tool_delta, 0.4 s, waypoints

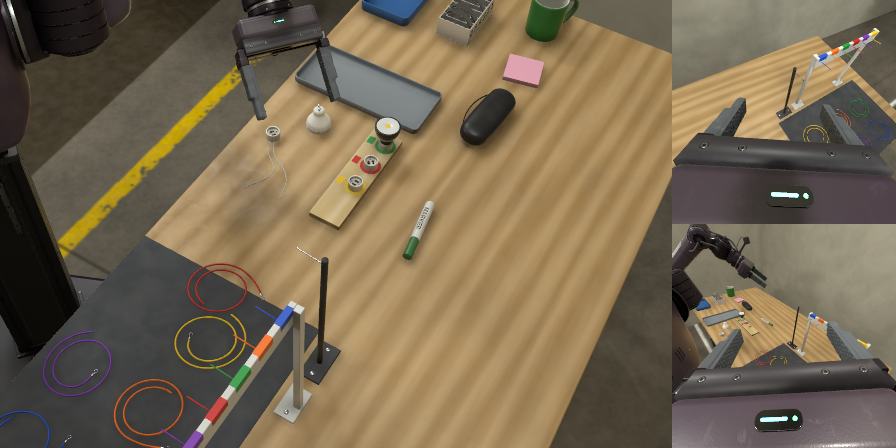R -487 723 576, 94 19 29, 32 -17 -93, 110. L -20 826 822, 31 58 -76, -92 -3 -39, 97. Camera 1241, 3 80 60, 100 -4 0

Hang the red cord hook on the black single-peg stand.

R500500500 L431519558510463502479
